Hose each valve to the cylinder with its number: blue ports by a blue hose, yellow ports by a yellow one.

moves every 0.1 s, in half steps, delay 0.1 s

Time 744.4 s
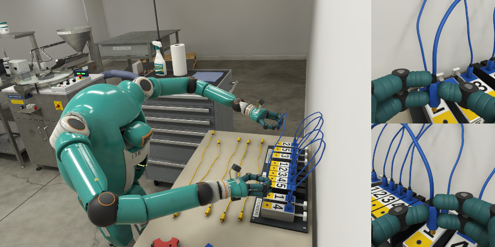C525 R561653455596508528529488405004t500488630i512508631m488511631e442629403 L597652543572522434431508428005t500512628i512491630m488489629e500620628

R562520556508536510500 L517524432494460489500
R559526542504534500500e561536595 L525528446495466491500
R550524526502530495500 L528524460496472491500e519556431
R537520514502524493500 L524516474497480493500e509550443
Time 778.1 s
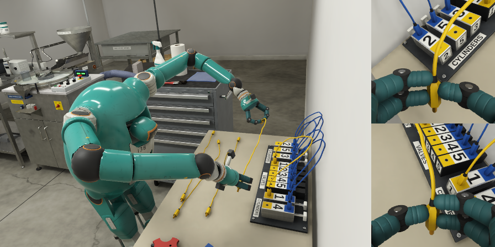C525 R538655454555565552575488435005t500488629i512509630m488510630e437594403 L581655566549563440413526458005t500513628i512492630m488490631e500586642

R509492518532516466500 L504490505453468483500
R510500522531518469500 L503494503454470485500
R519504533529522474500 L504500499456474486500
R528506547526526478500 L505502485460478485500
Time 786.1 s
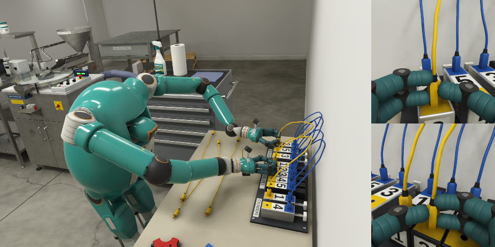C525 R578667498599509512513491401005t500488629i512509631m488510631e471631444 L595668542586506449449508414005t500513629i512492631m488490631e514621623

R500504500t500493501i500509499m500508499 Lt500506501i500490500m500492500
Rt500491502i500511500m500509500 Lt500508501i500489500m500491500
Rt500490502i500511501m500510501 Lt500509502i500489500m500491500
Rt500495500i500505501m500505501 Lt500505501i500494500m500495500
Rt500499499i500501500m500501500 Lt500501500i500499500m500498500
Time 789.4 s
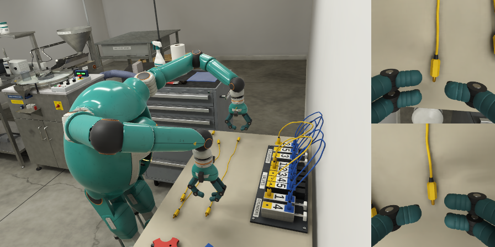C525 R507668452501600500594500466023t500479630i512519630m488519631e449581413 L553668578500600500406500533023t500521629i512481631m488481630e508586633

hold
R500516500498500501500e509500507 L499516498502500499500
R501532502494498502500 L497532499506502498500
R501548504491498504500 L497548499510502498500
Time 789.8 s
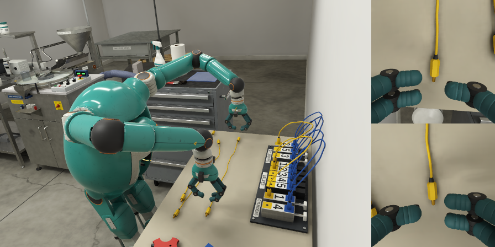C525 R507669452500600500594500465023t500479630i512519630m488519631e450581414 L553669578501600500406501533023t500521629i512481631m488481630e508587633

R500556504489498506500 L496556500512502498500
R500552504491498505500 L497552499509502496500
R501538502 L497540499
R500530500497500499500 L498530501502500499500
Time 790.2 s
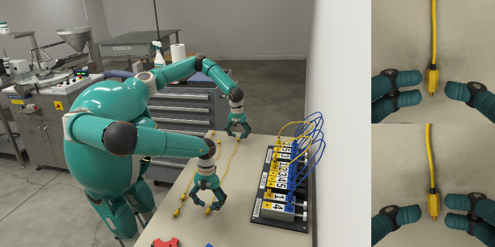C525 R507680453497600493594501467023t500479630i512519630m488519631e456586417 L553680578503600508406500535023t500521629i512481631m488481630e512591629

R498526501 L500524500
R500520500 L500522500
R500518500 L500518500
R498518501 L498516501
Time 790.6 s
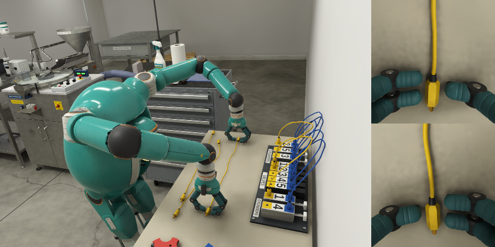C525 R508685453498600492594500467022t500480629i512519630m488519631e457588418 L553685578503600508406500535022t500520629i512482630m488481630e513593628

Rt500499501 Li500499502
Rt500501500i500499501m500498499 Li500500501m500501500
Rt500503500i500497501m500496499 Lt500498500i500501501m500502499
Rt500507498i500495499m500494498 Lt500495499i500504500m500505499
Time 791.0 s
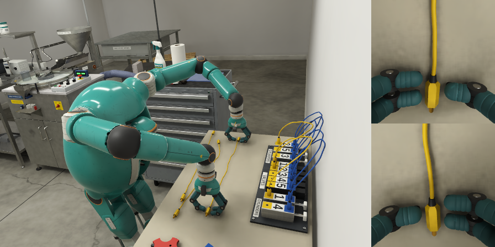C525 R508685453498600492594499467022t500480628i512519628m488519630e457589418 L553685578504600508406501535022t500520628i512481629m488481630e513594628

Rt500513495i500490498m500489496 Lt500488495i500509497m500510495
Rt500518490i500485494m500485492 Lt500482491i500515494m500515492
Rt500515493i500487496 Lt500483491i500514494m500515492
Rt500515493i500487496m500486494 L497508503i500513496m500514494
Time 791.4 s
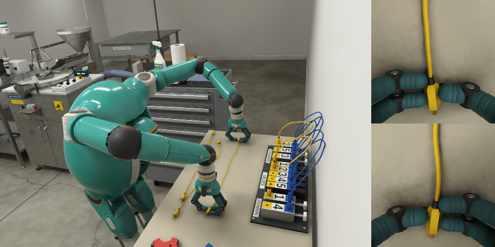C525 R508686453498600492594499467008t500488625i512513625m488513627e458589418 L553686577503600508406501535008t500512625i512487625m488487627e513594628

Lt500486493
Rt500515491i500486495m500485493 L499508503t500485492i500514495m500515493
R497502499t500516491i500485494m500484492 L499500503i500515495m500516493e501492497
R498492501 L497492503t500484491i500515494
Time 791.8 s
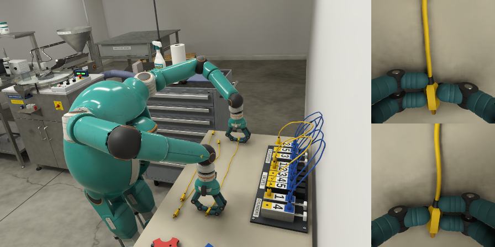C525 R508685453498600492594499467007t500489625i512513627m488513628e458589418 L553686577504600508406501535007t500512625i512487627m488487628e513594628

R498482501e499484503 L498482501
R500474504t500517489i500484492m500482491e498478505 L499474496t500482489i500516492m500518491
R501472508t500515490i500486493m500484493 L497470493t500484490i500514493m500516492
R502476510t500513492i500488494m500487494 L495474491t500487492i500512494m500513494
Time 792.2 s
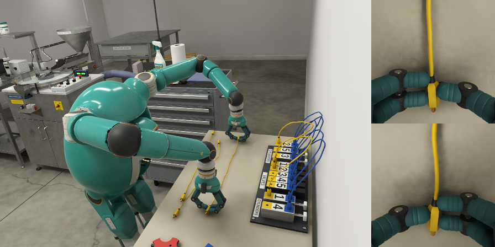C525 R508682453498600492594500467006t500489627i512512629m488512629e457586418 L552682577503600508406500535006t500511627i512489629m488488629e513591628

R504476511i500488494m500487494 L495478491t500486491i500512493m500514493
R504478511t500514491m500486493 L496480491
R502488506 L497488493
R501498502
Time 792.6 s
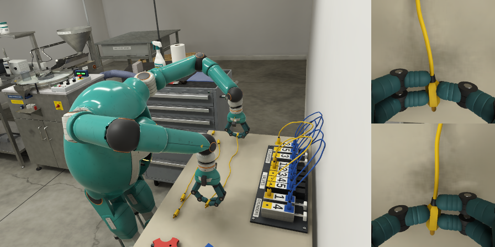C525 R508676455497600492594500467006t500488628i512511630m488511630e457583419 L552677575503600508406500535006t500512628i512489630m488489630e512589628

R500502500 L500502500
hold
hold
hold
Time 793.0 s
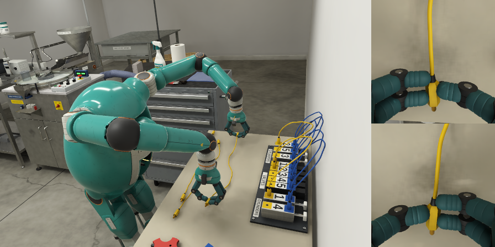C525 R508676456497600492594500467006t500488628i512511630m488511630e457583419 L551676575503600508406500535006t500512628i512489630m488489630e512589628

hold
R500504500 L500504500
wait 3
R502492499507502497500 L502494499493494498500
R505482496515506494500 L504484500485488495500
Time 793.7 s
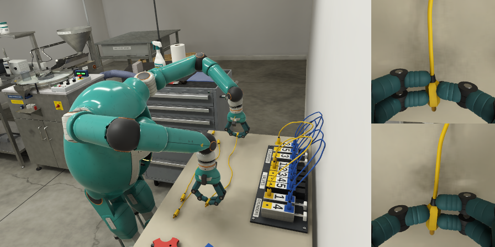C525 R508676456497600492594500467006t500488628i512511630m488511630e457584419 L552676575503600508406500535006t500512628i512489630m488489630e512589628

R512470491524510489500 L510472498477480489500
R516462492532510484500 L516464496469472486500
R522456492539512479500 L522458496462468484500
R526456490542514476500 L524456495459466483500
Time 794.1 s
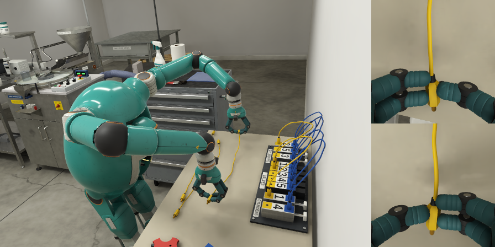C525 R511670455505600508592498461006t500488628i512511630m488511630e449583412 L554671574510599493403511520006t500512628i512489630m488489630e507587635

R528458489541514472500e438510461 L526460495458468484500
R531462491537514469500t500516489i500487492m500485492 L530462495455470483500
R533466492537514467500t500515491i500488493m500486493 L532466494455470483500
R534470494534514466500t500516489i500487492m500485492 L531470492455472483500
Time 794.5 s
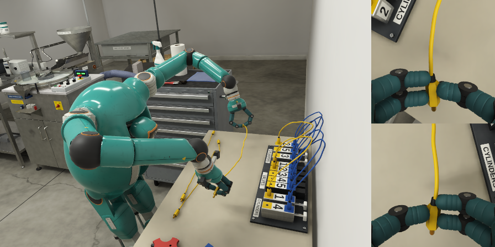C525 R517662454524591533588495452006t500488628i512511630m488511630e436586404 L559663572525592470403524493006t500512628i512489630m488489630e497585645

R537474495533514464500 L533476492453474483500
R539480496533516464500t500515490i500487493m500486493 L536478493451474484500
R539486496532518465500t500517488i500486491m500484491 L538484492452478486500i500512493
R540490498532520465500t500519486i500484490m500483490 L539488490449482485500
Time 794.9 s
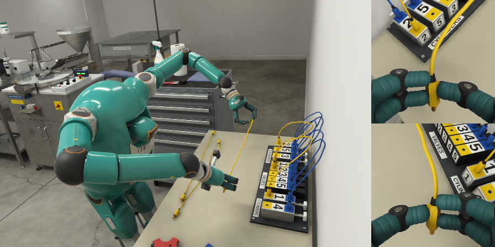C525 R525655454549571551579487441005t500488629i512511630m488511630e428594399 L567657570544574448411528464006t500512628i512489630m488489630e492585649

R539496502532522466500t500521484i500482488m500481488 L541492489447484484500t500483489i500514492m500515492
R538498505531524469500 L540494487448486486500t500481486i500516490m500517490
R542502516528526472500 L534498472453490488500t500479485i500517489m500519489
R548506536525528476500 L525502452461492487500i500518488
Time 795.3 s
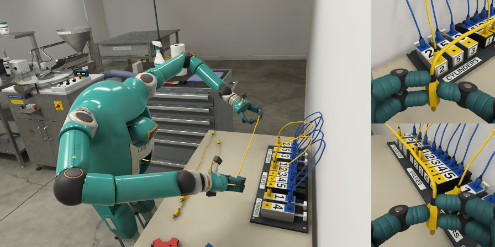C525 R536652455575538554563486424005t500488629i512510630m488511630e424609398 L577653566560541431421517441005t500512629i512490630m488489630e494591649

R553508561517526483500e565510525 L513508433477490489500t500482487i500516490m500517490
R557510577508526488500t500519486i500484490m500482490e595478537 L502512414489490493500t500485489i500513492m500515492
R558510581502526493500t500521484i500482488m500481488e602478549 L495516406494490496500
R556514580500526496500e597496560 L493516407496492495500
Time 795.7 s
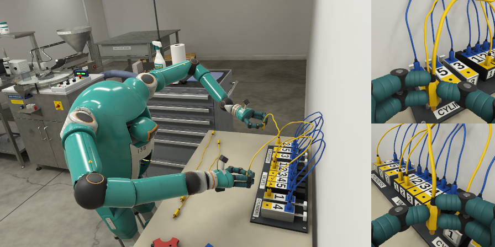C525 R546653464587522544547489413005t500488629i512510630m488511630e437614403 L580654554566523428425510434005t500511629i512490630m488489630e502600643

R555514578502524495500e592514568 L493516407496492495500
R556516575502524493500m500480488 L496516410496492495500
R554518559501526491500t500520485i500483489m500481489 L505518423495492493500e539530432
R553520544503526490500 L515520437493492494500
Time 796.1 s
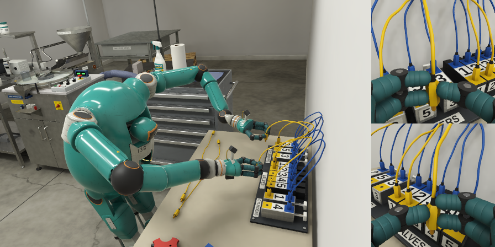C525 R560656483595517526528489405005t500488629i512510631m488511630e457617418 L578657531571517432430510429005t500511629i512490630m488489630e513606629

R545520528503522490500t500521484i500482488m500480488 L520518452493494494500
R535518519502518493500 L517520466495496493500
R518508508500510496500t500520485i500483489m500481489 L511508483
R505502502t500518488i500485491m500484491
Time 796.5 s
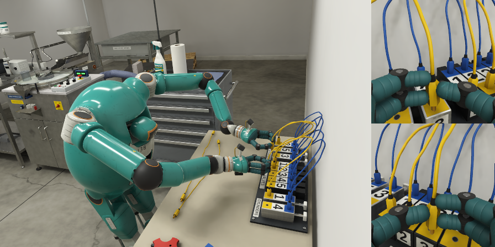C525 R569660489599510511512489401005t500488629i512510631m488511631e466626432 L582661521575511434433510426005t500511629i512490630m488489630e518614617

R499500498t500516489i500487492m500485492
hold
R500502500 L500502500
R504506500 L504506499500498500500
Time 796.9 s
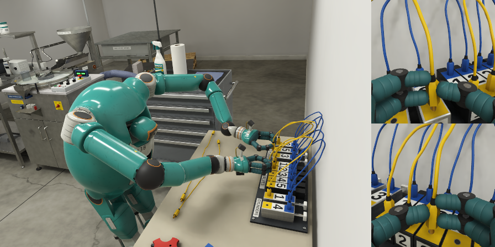C525 R571660490599509508509489401005t500488630i512510631m488511631e466626433 L582661519575510435434510426005t500511629i512490630m488489630e518615617

R508510499501500497500 L509510495499498498500
R510512498 L510512492
R511512500 L510512492
R511510502 L509510495
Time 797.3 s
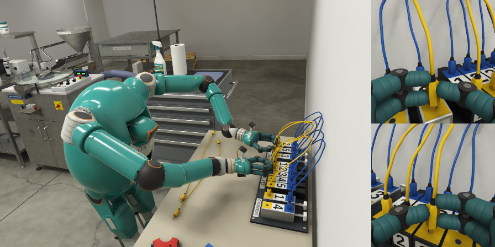C525 R572662490599508508509490401005t500488630i512510631m488511631e466628435 L584663518576509435435510425005t500511629i512490630m488489630e518617615

R509508501 L507508495
R506506500 L504506494
R504508500 L503506497
R503508501 L502508499
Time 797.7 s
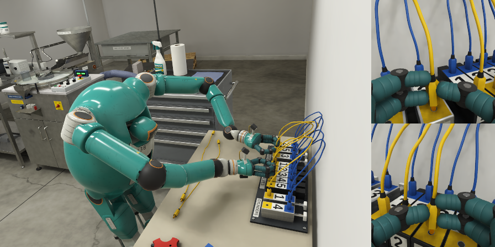C525 R574664490599508508509490401005t500488630i512510631m488511631e467630436 L585665517576509435435510425005t500511629i512490630m488489630e519618613

R501508502 L502508499
R500510500 L500510500
R500512500t500517488i500486491m500484491 L500514500t500483488i500515491m500516491
Rt500519486i500484490m500483490 Lt500481486i500517490m500518490
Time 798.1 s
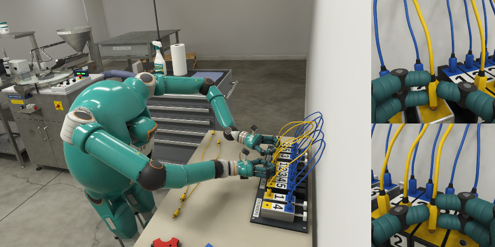C525 R575665490599507508509490401005t500488630i512510631m488511631e467631437 L586666517576509435435511425005t500511629i512490631m488489630e519619612

Rt500521484i500482488m500481488 Lt500479484i500518488m500520488
Rt500522483
Rm500480488
R502506499m500480487 Li500519488
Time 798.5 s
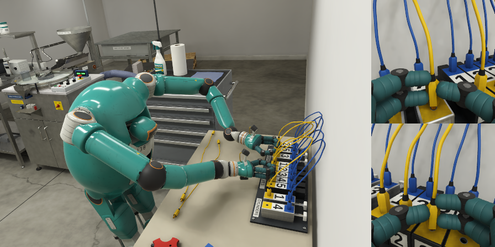C525 R575665490599508508509490401005t500488630i512510631m488511631e467631438 L586666517576508435435511425005t500511629i512490631m488489630e519620612

R502510499 L501514502
R500514500 L499520503
R499520498 L499524503
R499524498 L498524501
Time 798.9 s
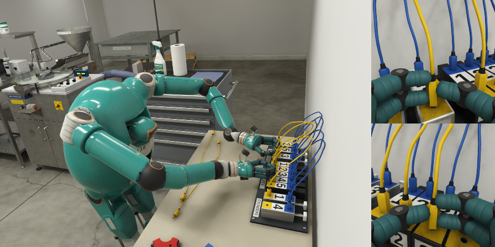C525 R575666490599507508509490401005t500488630i512510631m488511631e467632438 L586667517576508435435511425005t500511629i512490631m488489631e518620612

R499528498e503506501 L499528503
R500530500e503508501 L499534503
R502530499e499512503 L499536503
R500532500 L499538503
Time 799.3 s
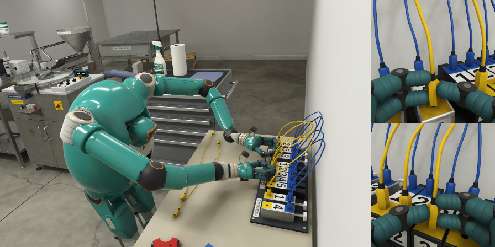C525 R575667490599507508509490401005t500489630i512511631m488511631e467632439 L586667517576507436435511425005t500511629i512490632m488489631e518621612

L499540503
hold
R499526498 L500526500
R500520500 L500520500
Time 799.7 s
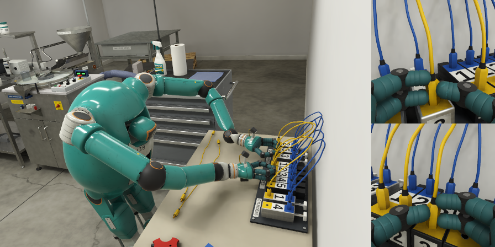C525 R575667490600506508509489401005t500489630i512511631m488511631e467633439 L586668517576507436435511425005t500511629i512490632m488489631e518622611

R500512500 L501514502
R500508500 L501508502e501492502
R500506500 L500506500e502492499
Le499498498
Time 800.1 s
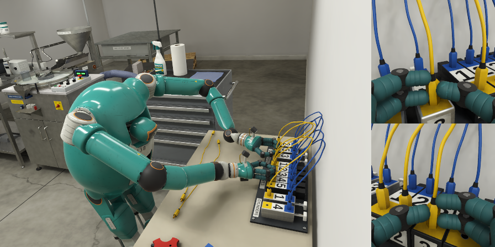C525 R575667490599508508509490401005t500489630i512511631m488511631e467632438 L586668517576509435435510425005t500511630i512490631m488489631e519621612

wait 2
Ri500481487 Li500519487
Rt500516488i500487491m500486491 Lt500485488i500513490m500514491
Rt500502496i500499497m500498497 Lt500498496i500501496m500502497
Rt500492499i500508499m500507499 Lt500507500i500492499m500493500
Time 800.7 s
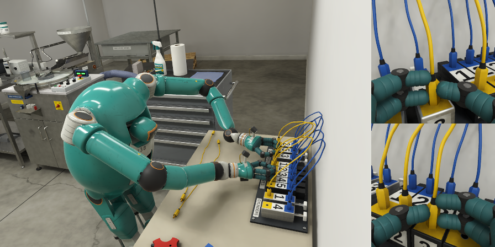C525 R575667490599508508509490401005t500488630i512510631m488511631e467632438 L586668517576509435435510425005t500512630i512490631m488489631e519621612

Rt500491500i500509499m500509500 Lt500509501i500490500m500491500
Rt500490501i500510500m500509501 Lt500510502i500490501m500491501
Rt500495501i500505501m500505501 Lt500505500i500495500m500495500
Rt500499500i500501500m500501500 Lt500501500i500499500m500499500
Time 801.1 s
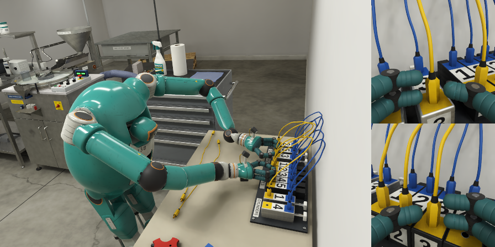C525 R575668490599508509509490401020t500481629i512518630m488518630e467632438 L586669517576509435435510425021t500519630i512482631m488482631e519621612

R497504499i500499500 L499504503
R482502498i500499500 L489502511
R462496495499500503500 L477498519501500502500
R441482490500496511500e480466448 L464488530505500507500
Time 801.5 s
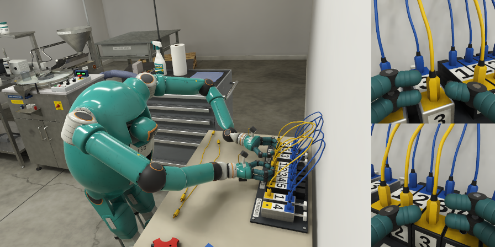C525 R572667490599508508509490401023t500479629i512519630m488519631e466632437 L584668518576509435435510425023t500521630i512480630m488480631e518620613

R425470481502492516500e471446428 L455478540511502511500
R415472461507482512500e441448407 L450472555515512511500
R407484441510470509500e409464395 L446476567518522513500
R406488431508464510500e391464398 L445478576521530511500
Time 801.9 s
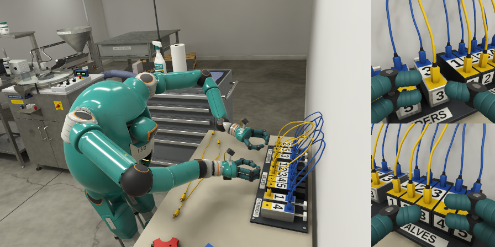C525 R555661484597516518520494402023t500479629i512519630m488519631e458623422 L574663529571520432430512430023t500520630i512481630m488481631e515611624

R404488433504464511500e386460413 L445482576526534512500
R405488435499462513500e385454428 L445484576530534512500
R403490436492462518500e384452441 L443486575535532514500
R401494437484462525500 L442490573540532515500
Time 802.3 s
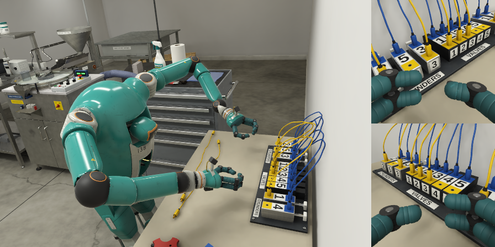C525 R537658472589522540542498409023t500479629i512519630m488519631e435614402 L563660543554537424416517448023t500520630i512481630m488481631e503595642

R401494441478460532500 L440494567541532517500
R403498447473460536500 L442500560543530518500
R406502454471462541500 L445506553545528517500
R414506464469464544500 L451512546547526517500
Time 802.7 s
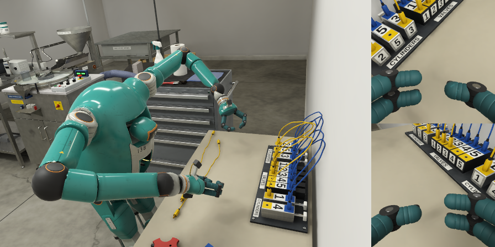C525 R512658458563551558569497428023t500479629i512519630m488519631e414601395 L548659560529567432404518477023t500520630i512481630m488481631e490584650

R422512469466468545500 L454516543547524517500
R431516477461474545500 L456518536546522515500
R439518485456476542500 L457520529547522512500
R446520493451480540500 L459522522549524511500
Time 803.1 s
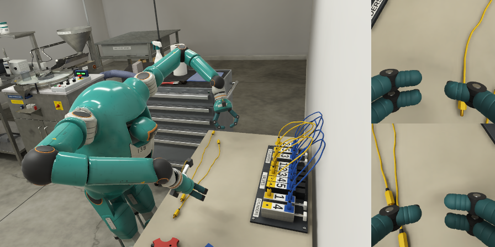C525 R495661452530581551583504445023t500479629i512519630m488519631e411589396 L537662570510589456401511500023t500520630i512481630m488481631e489581650

R452522497448484537500 L465522520548524510500
R458522503447486529500 L470522516545522507500e543492462
R466522506450488521500 L474520510537518503500
R476516505460492513500 L481514505529514502500
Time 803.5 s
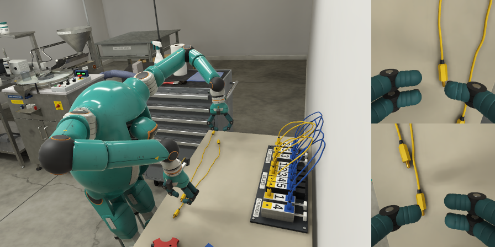C525 R484666451505598517588504454023t500479629i512519630m488519631e422584399 L530667575501599488402503519023t500520630i512481630m488481631e496580644

R486512503473496508500 L488512502520510501500
R494506502486498503500e526492512 L494504500511506500500
L498502501
hold
